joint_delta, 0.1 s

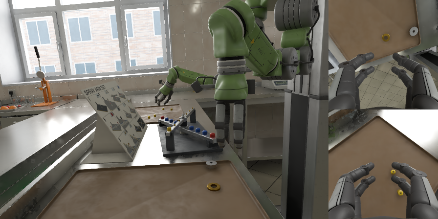R joints 26 6 39 63 146 86 -100, 610 -502 68, 45 -40 -80, -66 -75 0, 39, tips 18 -27 147, 18 27 147, -18 27 147, -18 -28 147. L joints 46 -2 79 38 114 155 136, 401 528 148, 0 0 -100, -37 -93 0, 41, tips 19 28 146, 18 -29 146, -18 -29 146, -18 29 146. Torso joints 736. Base. Camera 537 1016 327, 3 -98 -20, -100 -2 -7

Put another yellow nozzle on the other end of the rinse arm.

R530533469468529455498499t500499500i500500500m500500500r500500500 L500500500500500500500501t500500500i500500500m500500500r500500500 B500500500
